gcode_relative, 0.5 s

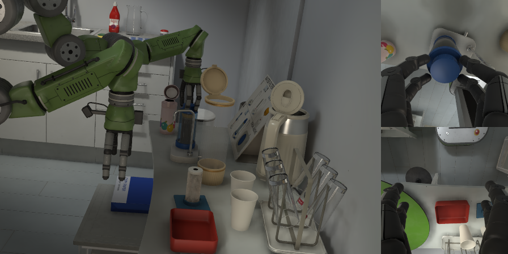R 356 -156 215, 0 0 -100, 0 100 0, 126, tips 18 -74 147, 18 74 147, -18 74 147, -18 -74 147. L 548 476 192, 0 0 -100, 24 -97 0, 46, tips 18 31 147, 18 -31 147, -18 -31 147, -18 31 147. Base. Camera 459 -1218 681, 6 95 -32, 99 -3 10

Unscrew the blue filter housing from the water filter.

T2 G91 G1 X0.4 Y0.1 Z-0.3 A-0.1 B0.1 C-1.9 S32.6
T2 M100 (thumb) 0.0 -9.0 0.0
T2 M100 (index) 0.0 8.9 -0.1
T2 M100 (middle) 0.0 8.9 -0.1
T2 M100 (ring) 0.0 -8.9 -0.1
